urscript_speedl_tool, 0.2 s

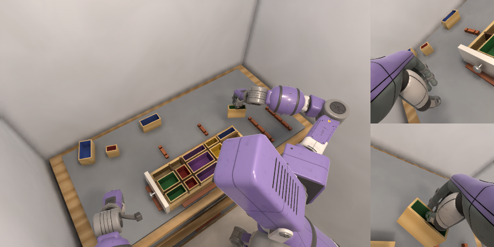R 255 946 785, -1 100 3, -22 -3 98, 0, tips 17 44 121, 22 59 125, 4 56 122, -10 40 66. L -233 919 279, 0 100 0, 32 0 -95, 20, tips 14 -29 124, 21 -66 126, 4 -62 126, -10 -40 66. Base. Camera 1104, 0 81 58, 100 0 0

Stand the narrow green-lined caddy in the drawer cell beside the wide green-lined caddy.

speedl(in_tool([0.251, -0.126, -0.005, 0.00, 0.01, -0.36]), a=5) # right
rq_move(255) # right
set_thumb([0.000, 0.000, 0.000]) # right
set_index([0.000, 0.000, 0.000]) # right
set_middle([0.000, 0.000, 0.000]) # right
set_ring([0.000, 0.000, 0.000]) # right
speedl(in_tool([0.000, 0.000, 0.000, 0.00, 0.00, 0.00]), a=5) # left
rq_move(204) # left
set_thumb([0.000, 0.000, 0.000]) # left
set_index([0.000, 0.000, 0.000]) # left
set_middle([0.000, 0.000, 0.000]) # left
set_ring([0.000, 0.000, 0.000]) # left
set_base([0.000, 0.000, 0.00])
